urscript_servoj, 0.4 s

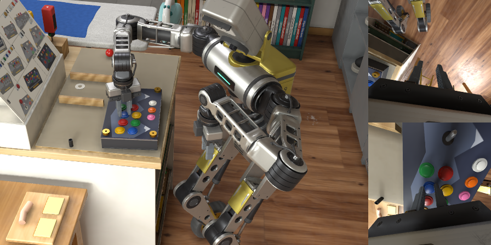R joints 87 51 -80 117 -89 97 164, 387 -189 941, 1 0 -100, -99 14 -1, 23. L joints 103 56 -76 136 -67 101 -113, 278 179 1017, 0 0 -100, 29 96 0, 34. Torso joints 364. Base. Camera 919 1088 2071, -40 -65 -65, -87 49 4
servoj([1.5157, 0.8952, -1.3948, 2.0482, -1.5486, 1.7011, 2.8615]) # right
rq_move(202) # right
servoj([1.7909, 0.9695, -1.3342, 2.3749, -1.1773, 1.7620, -1.9738]) # left
rq_move(176) # left
set_torso([0.364])
set_base([0.000, 0.000, 0.0000])

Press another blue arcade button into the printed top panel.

servoj([1.5185, 0.8975, -1.3908, 2.0472, -1.5361, 1.7073, 2.8597]) # right
rq_move(167) # right
servoj([1.7925, 0.9694, -1.3331, 2.3750, -1.1750, 1.7629, -1.9731]) # left
set_base([0.000, 0.000, -0.0003])
